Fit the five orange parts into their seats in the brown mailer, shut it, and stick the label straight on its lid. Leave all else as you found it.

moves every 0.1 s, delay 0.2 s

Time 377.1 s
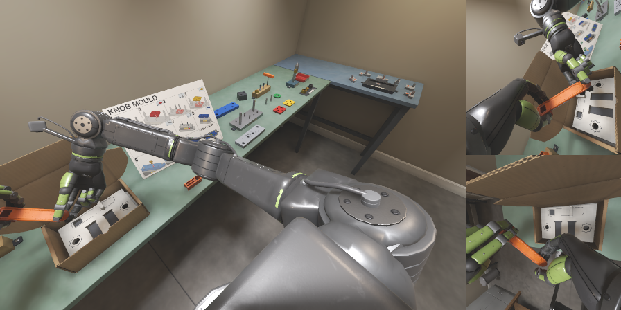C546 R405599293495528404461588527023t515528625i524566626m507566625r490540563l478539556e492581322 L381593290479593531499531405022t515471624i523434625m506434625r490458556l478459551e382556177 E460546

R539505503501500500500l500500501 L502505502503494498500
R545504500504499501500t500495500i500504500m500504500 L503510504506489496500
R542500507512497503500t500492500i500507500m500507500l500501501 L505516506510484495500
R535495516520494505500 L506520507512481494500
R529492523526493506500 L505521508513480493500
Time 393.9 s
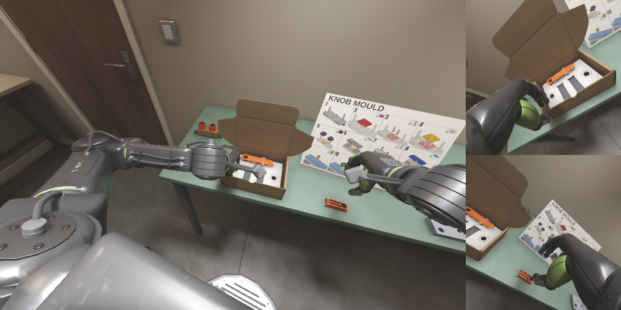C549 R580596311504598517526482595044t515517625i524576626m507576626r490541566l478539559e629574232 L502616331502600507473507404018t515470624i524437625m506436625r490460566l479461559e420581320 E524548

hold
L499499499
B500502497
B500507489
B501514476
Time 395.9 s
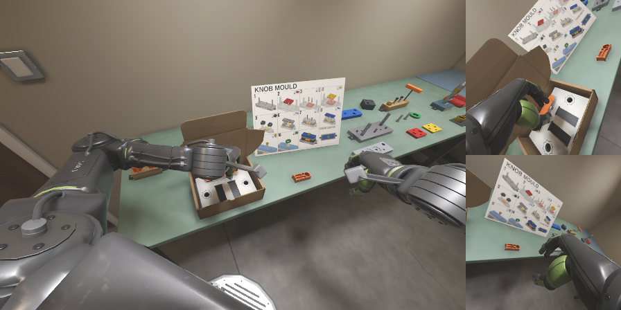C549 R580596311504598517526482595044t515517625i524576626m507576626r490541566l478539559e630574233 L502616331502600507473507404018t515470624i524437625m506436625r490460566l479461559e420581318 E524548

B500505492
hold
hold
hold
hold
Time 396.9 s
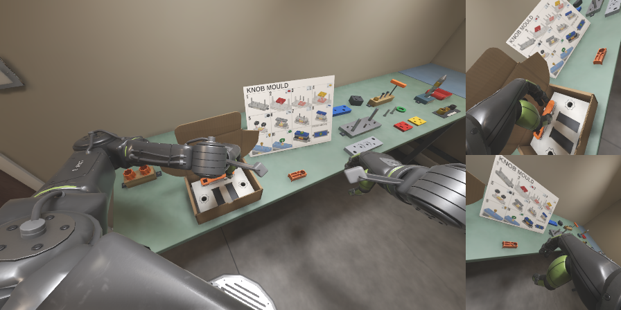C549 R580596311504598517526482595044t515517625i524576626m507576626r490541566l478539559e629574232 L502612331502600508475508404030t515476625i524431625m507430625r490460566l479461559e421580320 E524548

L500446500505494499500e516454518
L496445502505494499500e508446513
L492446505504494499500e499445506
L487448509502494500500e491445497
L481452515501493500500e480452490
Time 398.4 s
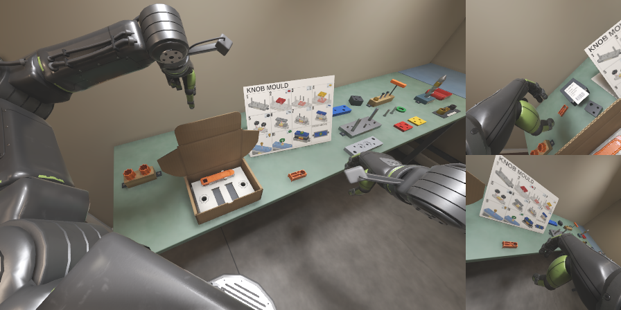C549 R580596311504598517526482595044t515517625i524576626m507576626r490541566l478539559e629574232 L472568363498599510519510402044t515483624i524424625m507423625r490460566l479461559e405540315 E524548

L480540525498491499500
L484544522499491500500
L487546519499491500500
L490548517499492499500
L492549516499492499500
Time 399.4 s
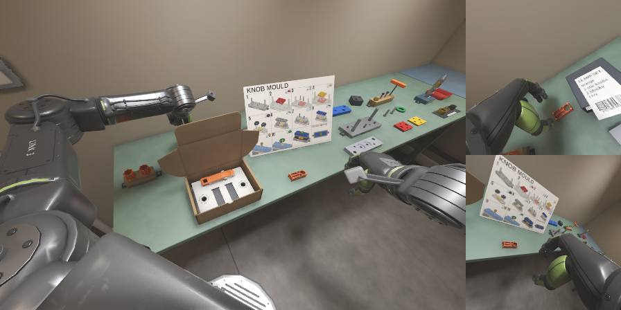C549 R580596311504598517526482595044t515517625i524576626m507576626r490541566l478539559e629574232 L454621387500600500552500415044t515483624i524424625m506423625r490460566l479461559e408556318 E524548

L499529502
L500516499
L500506498
L500500499
L500499499500499500500
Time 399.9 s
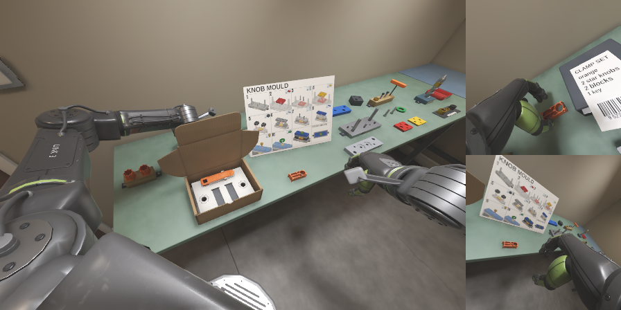C549 R580596311504598517526482595044t515517625i524576626m507576626r490541566l478539559e629574232 L453637390500600500556500417044t515483624i524424625m506423625r490460566l479461559e412563320 E524548

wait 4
L501498499
hold
L501498499
hold
hold
L499508498
L498519498501500500500
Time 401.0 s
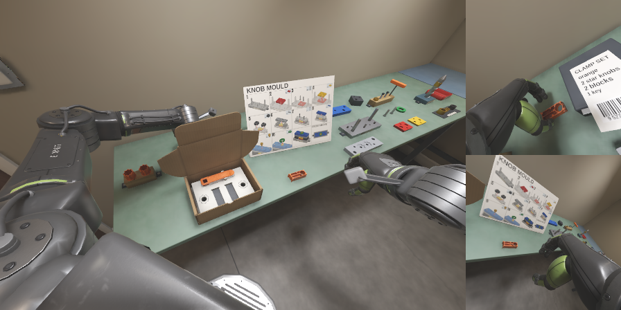C549 R580596311504598517526482595044t515517625i524576626m507576626r490541566l478539559e629574232 L453637390500600500556500417044t515483624i524424625m506423625r490460566l479461559e413564320 E524548

L498521499e505506502
L500516499
L500508499
hold
hold
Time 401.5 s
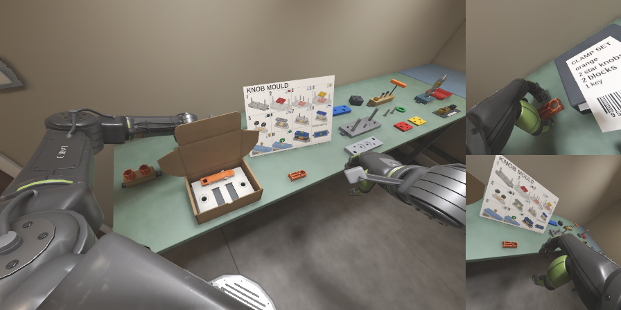C549 R580596311504598517526482595044t515517625i524576626m507576626r490541566l478539559e629574232 L453645390500600500556500417044t515483624i524424625m506423625r490460566l479461559e414566321 E524548

Lt500494500i500505500m500505500
L500499499
Lt500494500i500505500m500505500
Lt500496500i500505500m500505500
Lt500496500i500505500m500505500
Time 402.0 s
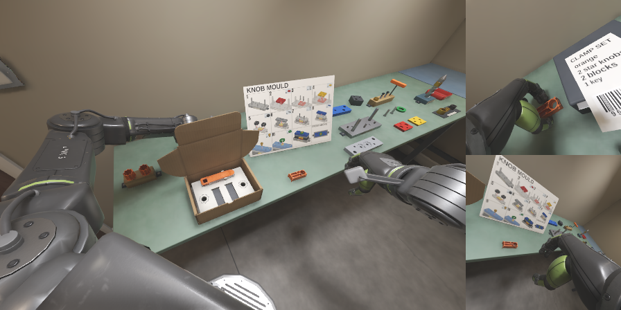C549 R580596311504598517526482595044t515517625i524576626m507576626r490541566l478539559e629574232 L452646390500600500556500417036t515479624i524428625m506427625r490460566l479461559e414566321 E524548

Lt500496500i500505500m500505500
Lt500496500i500505500m500505500
Lt500496500i500505500m500505500
Lt500501500i499500500m500505500
Lt501492498i499503499m500503499
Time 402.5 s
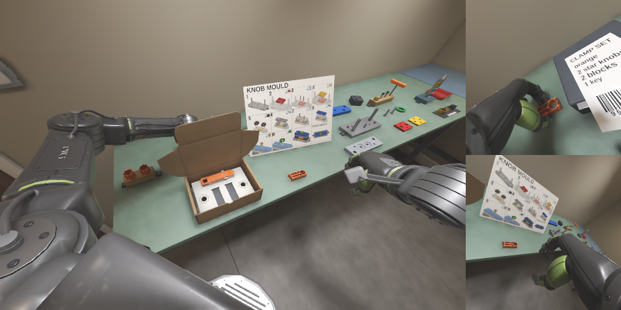C549 R580596311504598517526482595044t515517625i524576626m507576626r490541566l478539559e629574232 L452646390500600500556500417023t515473624i524435625m506434625r490460566l479461559e414566321 E524548

Lt502483495i499506498m499505497r500500497l500500498
Lt502476493i499510497m499508496
Lt502479493r500500497l501500497
Li498511497m500510496r500500497
Ll501500498
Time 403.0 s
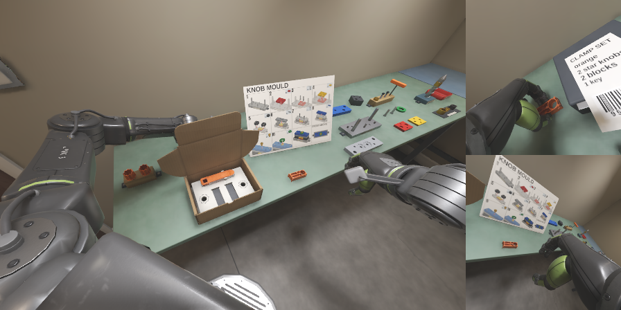C549 R580596311504598517526482595044t515517625i524576626m507576626r490541566l478539559e629574232 L452646390500600500556500417020t515471624i524436625m506436625r490460563l479461557e414566321 E524548

Lr500500497l500500498
hold
L500496499t501480494r499500497l500500498
L500485499
L500472498r500499498l500499498
L500463498
L501458498
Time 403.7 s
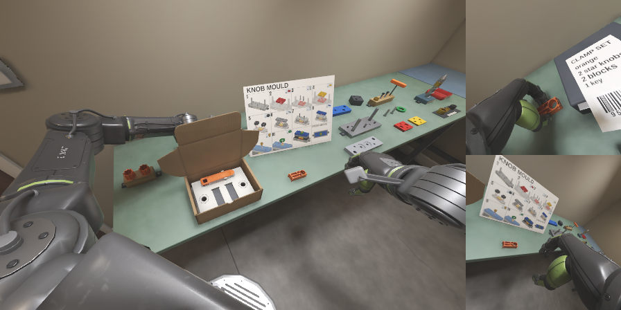C549 R580596311504598517526482595044t515517625i524576626m507576626r490541566l478539559e629574232 L452645390500600500556500417020t515471624i523436625m507436625r490460559l479461554e414566321 E524548

L501454499r499499499l500499499
L501452499e494480498
L500451499
L500450498499500500500r500499499l500499499
L500450498
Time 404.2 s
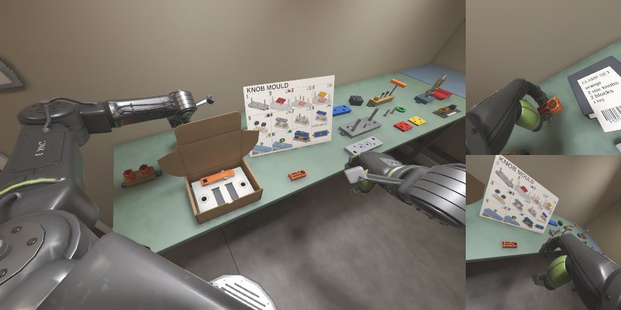C549 R580596311504598517526482595044t515517625i524576626m507576626r490541566l478539559e629573232 L453621390500600501556501417020t515471624i523436625m507436625r490458557l478459551e409557319 E524548

L500450498
L500450498
L500450498
L501451498e505482502
L501453498
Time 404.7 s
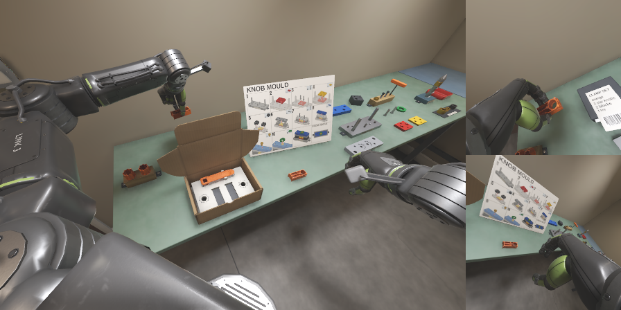C549 R580596311504598517526482595044t515517625i524576626m507576626r490541566l478539559e629573232 L452594390500600500556500417020t515471624i523436625m507436625r490458556l478458551e408549318 E524548

L500461499
L501472498
L501484498
L500494499500500499500
hold
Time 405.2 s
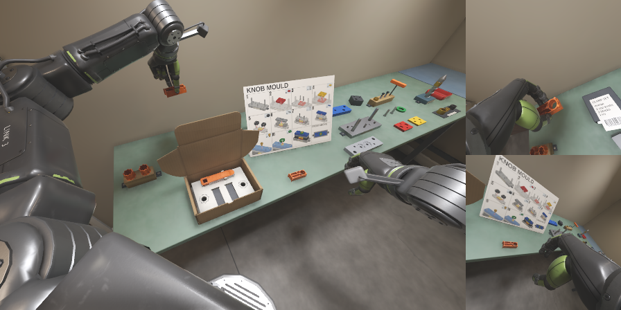C549 R580596311504598517526482595044t515517625i524576626m507576626r490541566l478539559e629574232 L452572390500600500556501417020t515471624i523436625m507436625r490458556l478458551e410542319 E524548

hold
hold
hold
B499496500
B495486501
B490473502
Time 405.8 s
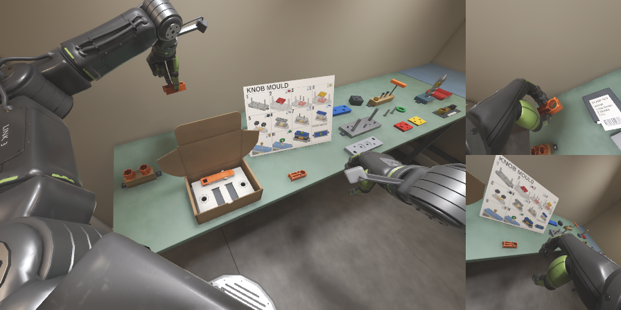C549 R580596311504598517526482595044t515517625i524576626m507576626r490541566l478539559e629574232 L453571390501600500556500417020t515471624i523436625m507436625r490458556l478458551e411541319 E524548

B485460503
L506494493501500501500 B482451504
B481447505
B481447504
B483453504
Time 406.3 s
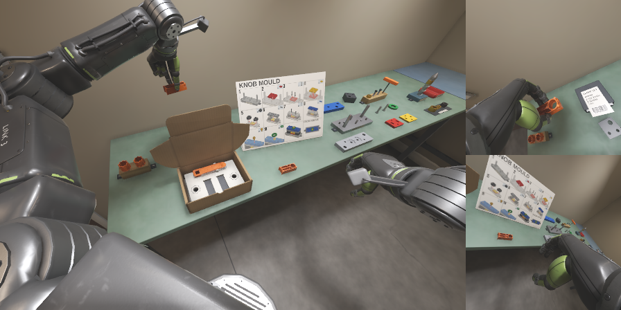C549 R581596310505598517526482595044t515517625i524576626m507576626r490541566l479539559e633573227 L454571389501600500556500417020t515471624i523436625m507436625r490458556l478458551e414541315 E524548

B486463503
B491476502
B496489501
hold
hold
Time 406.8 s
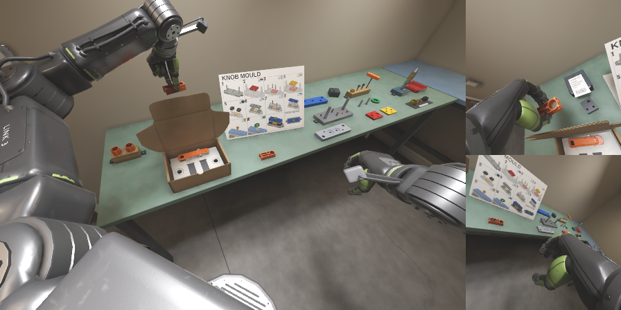C548 R579596312504598517526482595044t515517625i524576626m507576626r490541566l478539559e627574233 L452571390500600501556501417020t515471624i523436625m507436625r490458556l478458551e410542320 E524548

hold
hold
hold
hold
hold
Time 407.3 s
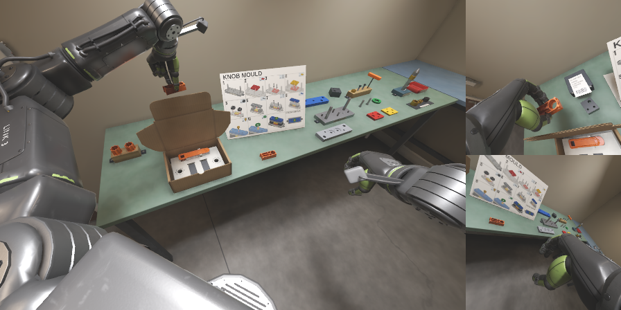C549 R580596311505598517526482595044t515517625i524576626m507576626r490541566l478539559e629573231 L453572390500600500557500418020t515471624i523436625m507436625r490458556l478458551e411541318 E524548

hold
L500494493500505500500
L502488484500511500500
L504483474500517500500
L507481467500521500500
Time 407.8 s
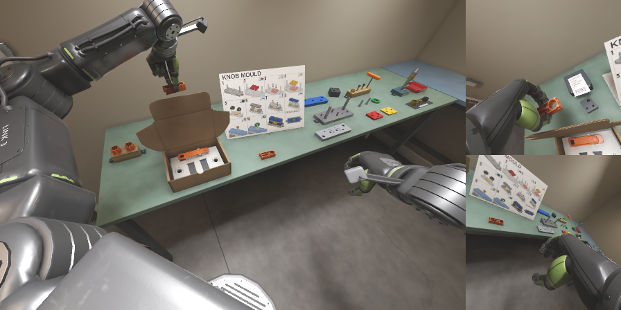C549 R580596311504598517526482595044t515517625i524576626m507576626r490541566l478539559e629574232 L453570389500600500554500416020t515471624i523436625m507436625r490458556l478458551e410541318 E524548

L510486462500523500500
L512495461500524500500
L514505463500524500500
L516513466499525500500
L517520469499525500500
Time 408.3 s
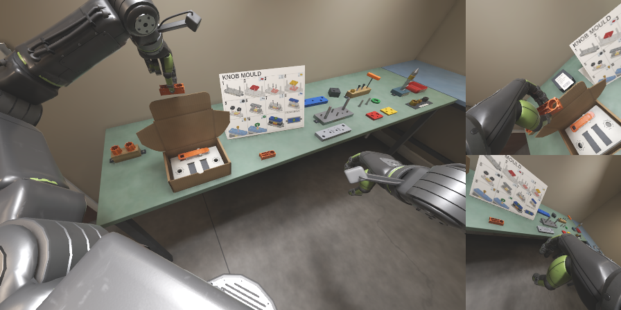C549 R580596311504598517526482595044t515517625i524576626m507576626r490541566l478539559e629574232 L457564372500600501518501402020t515471624i523436625m507436625r490458556l478458551e399543310 E524548

L516526473500524500500
L516532477500524500500
L515537481499525500500
L513539486499524500500
L511539491500524500500
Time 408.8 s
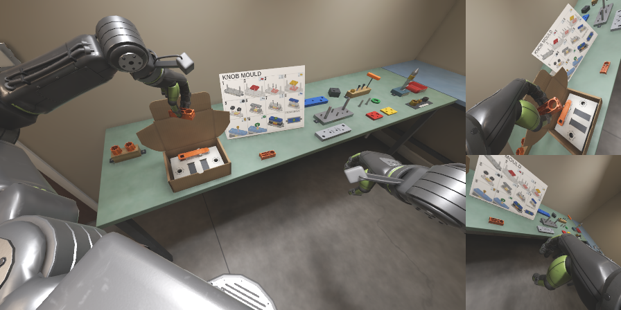C549 R580596311504598517526482595044t515517625i524576626m507576626r490541566l478539559e629574232 L466576356500600501472501404020t515471624i523436625m507436625r490458556l478458551e391548302 E524548

L510539495500524499500
L509540498500524499500
L507540503500525500500
L505540507500525500500
L504541509500524500500e508504512
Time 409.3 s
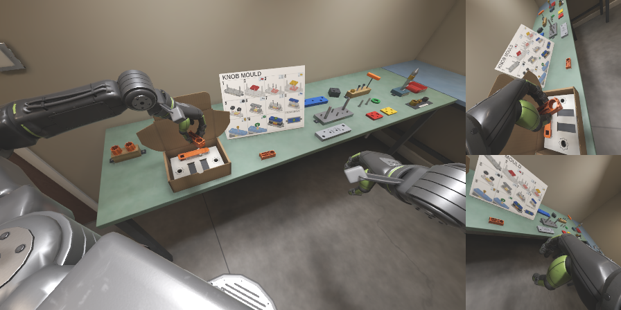C549 R580596311504598517526482595044t515517625i524576626m507576626r490541566l478539559e629574232 L472598352501600500432500427020t515471624i523436625m507436625r490458556l478458551e388553298 E524548

L503540509500522500500e511505515
L502539507501517500500e511506514
L501538504501511500500
L501532501501506500500
L500527499
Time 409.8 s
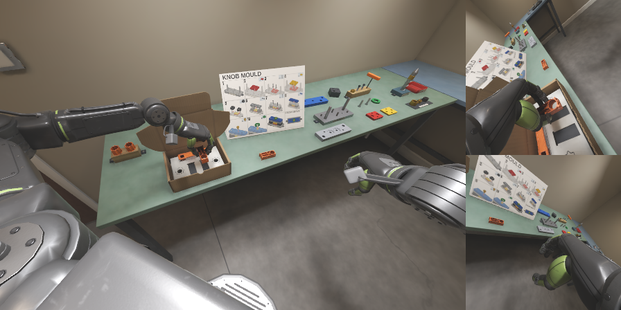C549 R580596311504598517526482595044t515517625i524576626m507576626r490541566l479539559e629574232 L474619356501600499409500458020t515471624i523436625m507436625r490458556l478458551e393556304 E524548

L500515499
L500506499
hold
hold
hold
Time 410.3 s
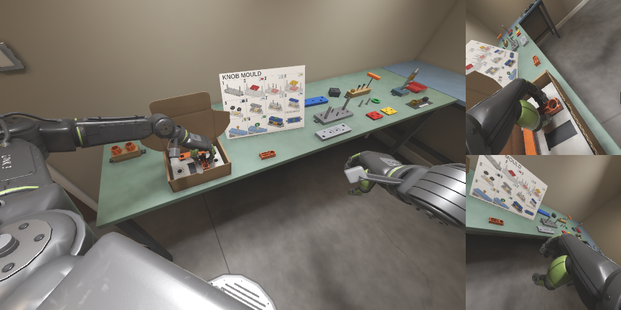C549 R580596311504598517526482595044t515517625i524576626m507576626r490541566l478539559e629574232 L474634357501600500406501465020t515471624i523436625m507436625r490458556l478458551e395559306 E524548

L501498500501497502500
L501498501501496503500
L502499500501497506500
L502500500501498509500
L502501500
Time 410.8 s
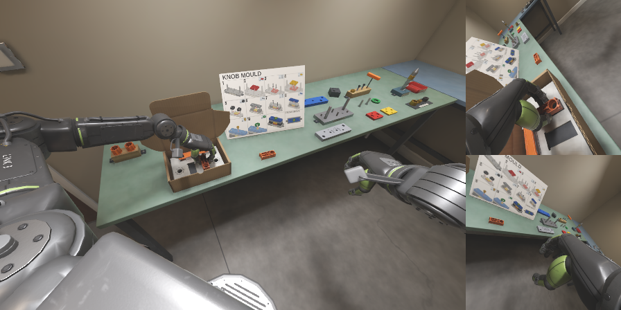C549 R580596311504598517526482595044t515517625i524576626m507576626r490541566l478539559e629574232 L474634357497600501408498461020t515471624i523436625m507436625r490458556l478458551e396559307 E524548

L501502499
L500502498
L500501498
L501500498
L501500498499500500500t503480494i499511496m499510496r500499500
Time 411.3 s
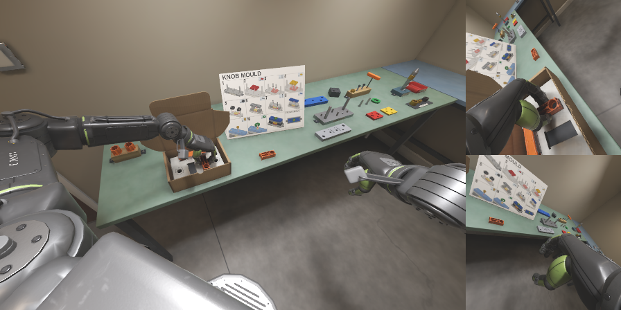C549 R580596311504598517526482595044t515517625i524576626m507576626r490541566l478539559e629574232 L474635357491600501409492460020t515471624i523436625m507436625r490458556l478458551e398559309 E524548

L501500498497500499500
L500500500495500498500
L501500501
L502500500499500498500
L499500499502500494500
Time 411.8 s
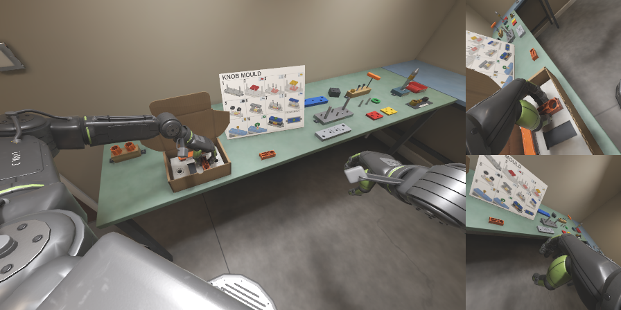C549 R580596311504598517526482595044t515517625i524576626m507576626r490541566l478539559e629574232 L474636357492600496409492460020t515471624i523437625m506437625r490457556l478458551e398559310 E524548

L497501498504500490500
L496503497504500492500
L497504498502500496500
hold
L499502500500500499500
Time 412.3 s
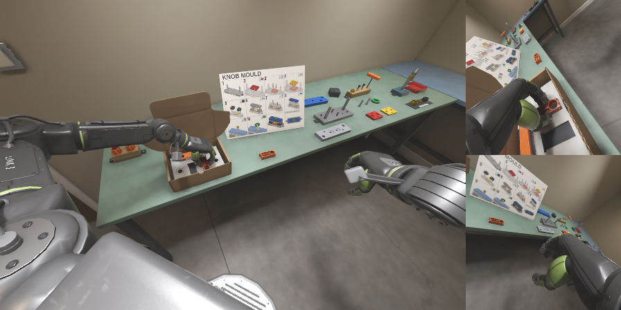C549 R580596311504598517526482595044t515517625i524576626m507576626r490541566l478539559e629574232 L474637357504600501408504461019t515471624i523437625m506437625r490457556l478458551e396560307 E524548

hold
hold
L499498499
L500495499
L500491499
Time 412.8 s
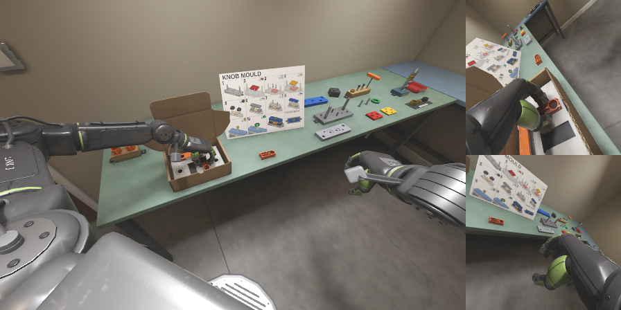C549 R580596311504598517526482595044t515517625i524576626m507576626r490541566l478539559e629574233 L474637358505600501408505461019t515471624i524437625m506437625r490457556l478458551e395560306 E524548

L499489499
L499491498
L500495498
hold
hold
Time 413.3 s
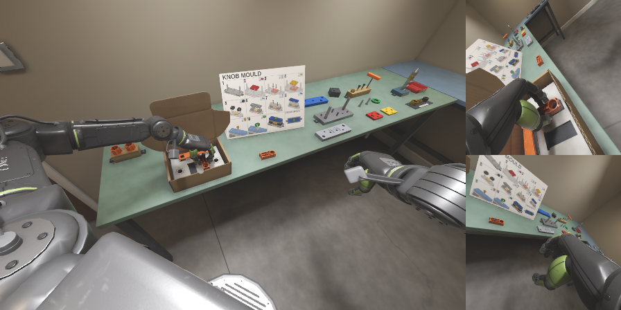C549 R580596311504598517526482595044t515517625i524576626m507576626r490541566l478539559e629574232 L474633357505600501408505461020t515472624i523437625m506437625r490457556l478458551e394559305 E524548

hold
L502499499500500505500t501479493m500509497
L504498499500500510500
L505498500501501512500
L503499500501500511500
L502501499
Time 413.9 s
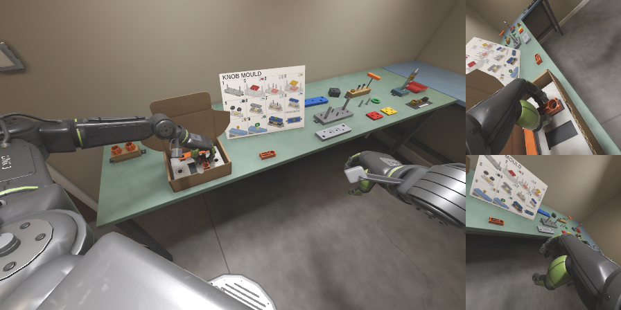C549 R580596311504598517526482595044t515517625i524576626m507576626r490541566l478539559e629574232 L474633357498600501408498461020t515471624i524437625m506436625r490457556l478458551e396559307 E524548

L501502499500500502500
L500502499
L500501498
hold
L501499497
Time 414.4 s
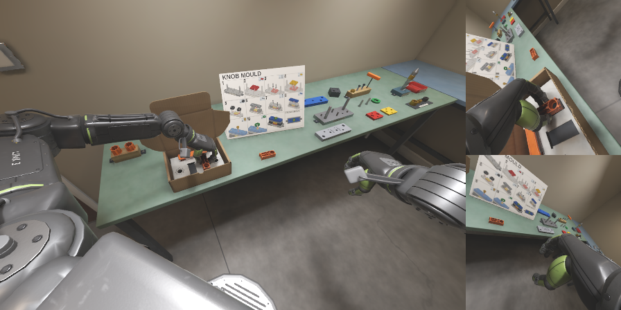C549 R580596311504598517526482595044t515517625i524576626m507576626r490541566l478539559e629574232 L475634358488599501408489461020t514471624i524437625m506436625r490457556l478458551e399559310 E524548

L500500499497500499500
L500501500495500497500e504498504
L501500501
L502499500499500498500
L500500499502501494500
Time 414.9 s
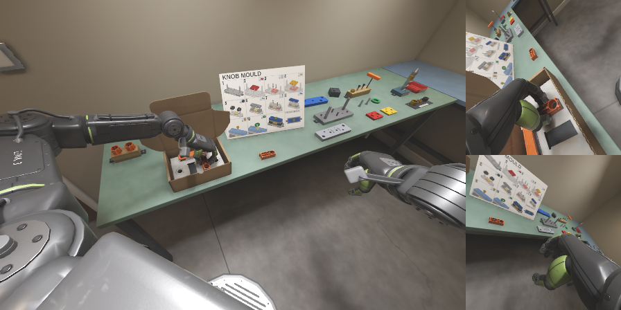C549 R580596311504598517526482595044t515517625i524576626m507576626r490541566l478539559e629574232 L475635357490599497408489462020t514471624i524437625m506436625r490457556l478458551e399559310 E524548

L497502498504501490500
L496503497504500492500
L498503498502500496500
L499502499
hold
